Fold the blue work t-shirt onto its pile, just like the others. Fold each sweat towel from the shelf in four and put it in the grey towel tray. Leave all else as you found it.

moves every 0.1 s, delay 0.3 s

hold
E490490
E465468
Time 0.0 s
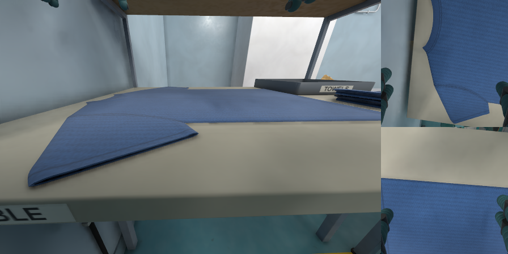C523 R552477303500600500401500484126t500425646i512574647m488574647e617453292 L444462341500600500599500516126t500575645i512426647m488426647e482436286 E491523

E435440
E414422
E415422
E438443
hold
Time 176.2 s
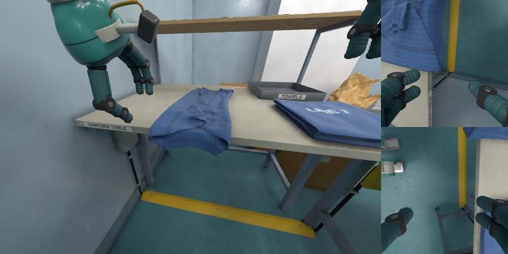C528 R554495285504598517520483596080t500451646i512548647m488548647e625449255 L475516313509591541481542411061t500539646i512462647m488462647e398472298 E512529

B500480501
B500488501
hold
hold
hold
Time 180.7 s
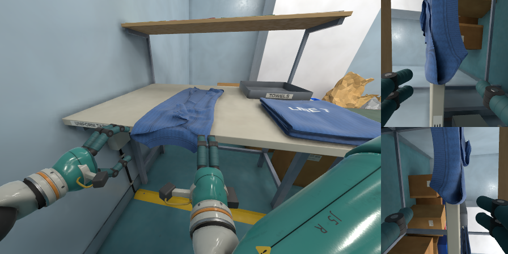C528 R509556313502514599503401514080t500451646i512548647m488548647e571513274 L454556324536514592498599486080t500549646i512452647m488452647e373509248 E511529

R500500505 L501500505
R500500506 L502500506
R500500506 L502500505
R500499506 L502500505
R500499506 L502500505
R500500506 L502500505
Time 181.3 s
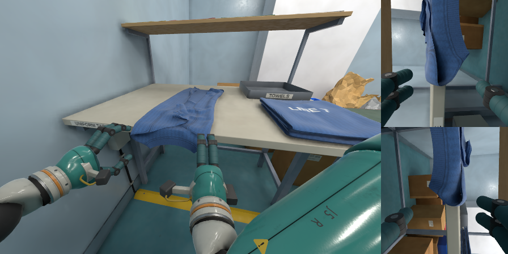C528 R509556315502514599503401514080t500451646i512548647m488548647e572512274 L455556325536514592497599486080t500549646i512452647m488452647e374509249 E511529

R500500506 L501500505
R500500506 L501500506
R500500505 L502500506
R500500505 L502500505
R500500506 L501500505
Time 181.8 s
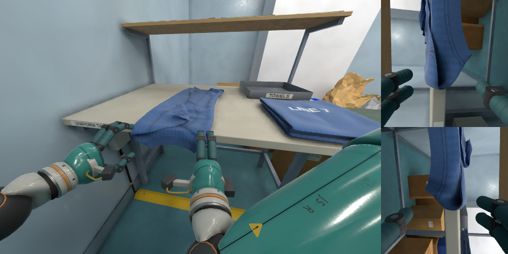C528 R509556318502514599503401514080t500451646i512548647m488548647e572511275 L455556328536514592497599486080t500549646i512452647m488452647e374510251 E511529

R500500506 L501500505
R500500506 L502500506501500500500
R500500506 L502500506
R500499506 L502500505
R500499505 L501500505
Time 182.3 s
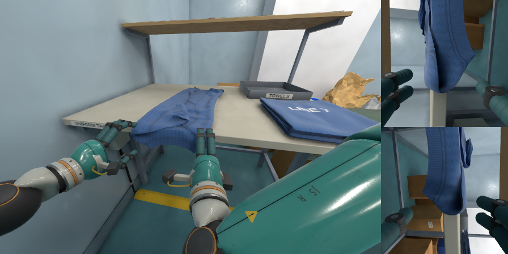C528 R508556321502514599503401514080t500451646i512548647m488548647e572511275 L456556331536514592498599486080t500549646i512452647m488452647e376511252 E511529

R500500505e498496503 L501500505
R500500506 L502500505
R499500506 L502500505
R500500506 L502500505e502499506
R500500505 L501500505
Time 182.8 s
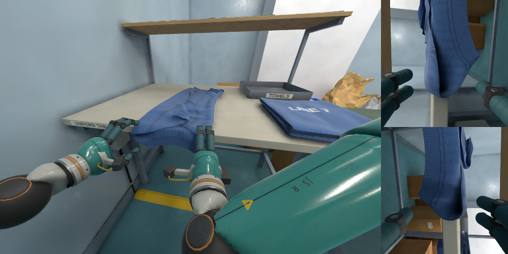C528 R508556324502514599503401514080t500451646i512548647m488548647e571509276 L457556334536513592498599487080t500549646i512452647m488452647e377512253 E511529

R500500506 L501500506
R500500506 L502500506
R500499505 L502500505
R500500503 L501500503
R500500501
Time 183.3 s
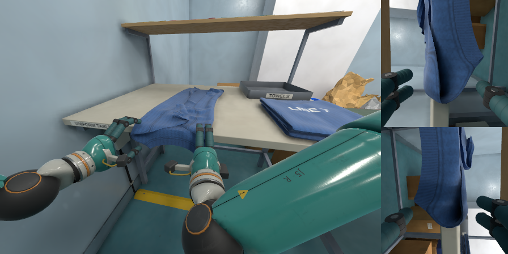C528 R508556328502514599503401514080t500451646i512548647m488548647e571509276 L458556337536513592498599487080t500549646i512452647m488452647e378512256 E511529

hold
hold
Rt500503500i500497500m500497500 L500500500499500501500t500497500i500503500m500503500
R500499500t500504500i500498500m500498500 Lt500495500
Rt500509500i500494500m500494500 L500499500t500496500i500503500m500503500
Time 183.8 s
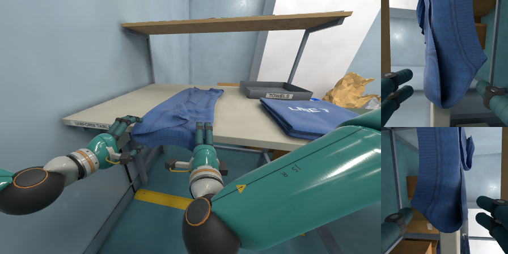C528 R508556328502514599503401514080t500451646i512548647m488548647e571509276 L458556338536513592497599487080t500549646i512452647m488452647e378512256 E511529

R500499500t500503500 Lt500497500i500504500m500504500
Rt500502500 Lt500502500i500501500m500501500
Rt500502500i500496500m500495500 Lt500496500i500505500m500505500
R500499500m500497500 L500499500t500497500i500503500m500503500
Rt500504500i500497500m500497500 Lt500495500i500504500m500504500
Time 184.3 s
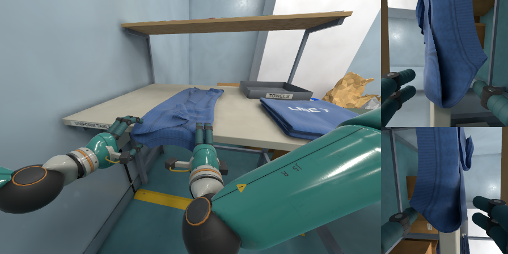C528 R508555328501514599503401514068t500457646i512542647m488542647e571509276 L458556338536514592497599486072t500545646i512456647m488456647e378512256 E511529

Rt500511498i500492499m500492499 Lt500496500i500503500m500503500
Rt500503500i500497500m500497500 Lt500490499i500508499m500508499
Rt500498500i500501500m500501500 Lt500497500i500502500m500502500
Lt500502500i500499500m500499500
Ri500502500
hold
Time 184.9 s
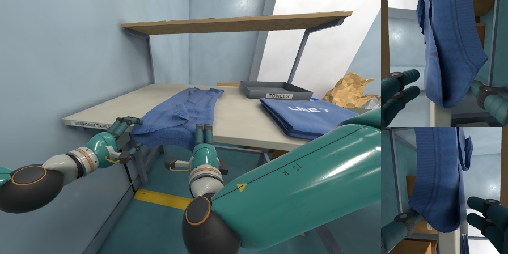C528 R508555328502514599503401514054t500465645i512536646m488535646e571508277 L458556338536514592497599486056t500536645i512464646m488464646e378512256 E511529

hold
Rt500501500 Lt500499500i500501500m500501500
R500499500t500505500i500497500m500496500 Lt500495500i500504500m500504500
Rt500503500m500497500 L500499500t500497500i500503500m500503500
Rt500504500i500495500m500495500 Lt500495500i500505500m500505500
R500499500t500503500i500498500m500498500 L500499500t500495500
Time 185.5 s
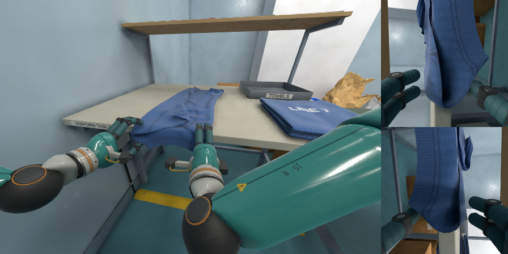C528 R508555328501514599503401514059t500462645i512538647m488538646e572508277 L458556338536514592497599486059t500538645i512462646m488462646e378512256 E511529

Rt500509498i500494499m500494499 L500499500t500498500
Rt500503500i500498500m500498500 Lt500495499i500504499m500504499
Rt500499500 Lt500501500i500501500m500501500
Rt500499501i500497501m500498501 Lt500498500i500503500m500503500
R500499500t500503500i500497500m500497500 Lt500497500
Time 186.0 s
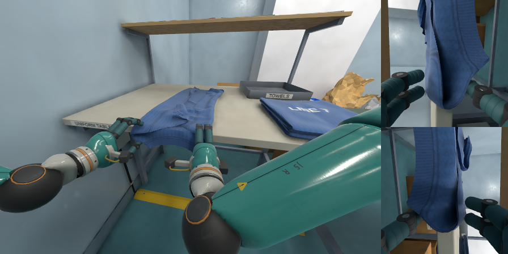C528 R508555328502514599503401514045t500470645i512532646m488532646e572508277 L458555338536514592497599486048t500533645i512468646m488468646e378511256 E511529

Rt500501500m500498500 Lt500498500
Rt500505499i500496499m500496499 L500499500t500495499i500503500m500503500
Rt500502500i500497500m500497500 Lt500497500i500503500m500503500
R500499500t500503500i500498500 Lt500497500m500502500
Rt500500501i500499500 Lt500500501m500502500
Rt500504499i500496499m500497499 Lt500496500i500503500m500503500
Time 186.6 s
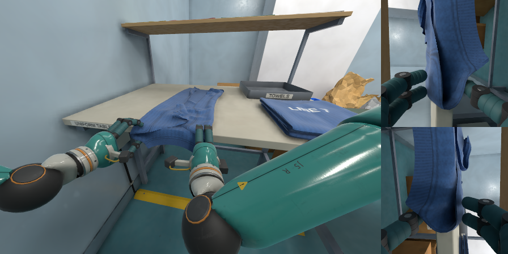C528 R508554328502514599503401514039t500472645i512528646m488528646e572508277 L458555338536514592497599486039t500528645i512472646m488472646e378511256 E511529

Rt500503500i500497500m500497500 Lt500497500
Ri500499500m500498500 L500499500t500497499
R500499500t500507498i500495499m500494499 Lt500491498i500506499m500506499
Rt500513496i500490498m500490498 Lt500486496i500510498m500510498
Rt500514495i500489497m500489497 Lt500487496i500510497m500510497
